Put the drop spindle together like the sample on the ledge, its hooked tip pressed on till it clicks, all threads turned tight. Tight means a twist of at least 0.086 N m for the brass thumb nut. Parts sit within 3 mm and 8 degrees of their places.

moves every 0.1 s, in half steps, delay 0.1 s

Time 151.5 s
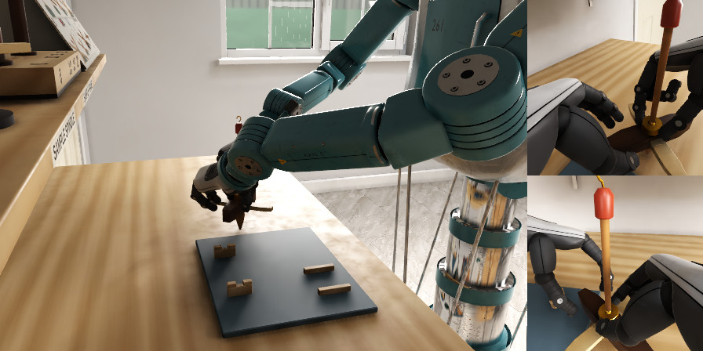C519 R490579451508574434401501488011t515528624i515564626m507545563e550529545 L486581441521580556594499465042t515482625i523424625m506425625e557522369

L502514509t500497500m500505500
L501510504t500496500i500505500m500505500
Lt500496500i500505500m500505500
Lt500495500i500505500m500505500
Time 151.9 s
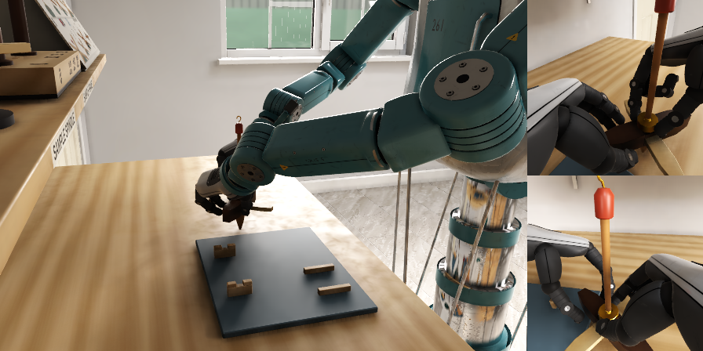C519 R490579451508574434401501488011t515528624i515564626m507545563e550529545 L486583442521580556594499465032t515478625i523431625m506431625e557523371

Lt500495500i500505500m500505500
Lt500495500i500505500m500505500
Lt500495500i500505500m500505500
Lt500499500i500501500m500501500
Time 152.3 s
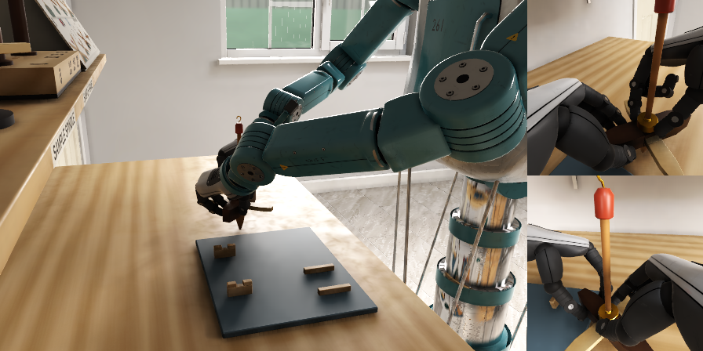C519 R490579451508574434401501488011t515528624i515564626m507545563e550529545 L486583442521580556594499465023t516474625i523436626m506436626e557523371

Lt500489497i500504498m500504498
Lt501479494i499509497m499508496
Lt502473491i498512496m499512495
Lt502475491i498512496m499512495
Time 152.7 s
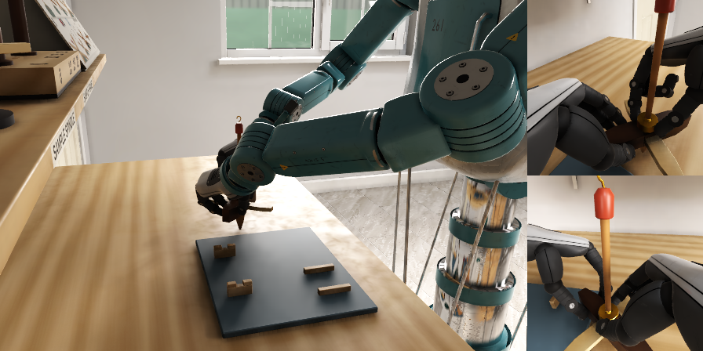C519 R489579451508574434401501488011t515528624i515564626m507545563e550529545 L486583442521580556594499465020t515472624i524436625m506437625e557523371

Lt503474491i498514496m500513495
hold
hold
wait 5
R500500500500510500500t500512497i502489497 L502500500500496500500
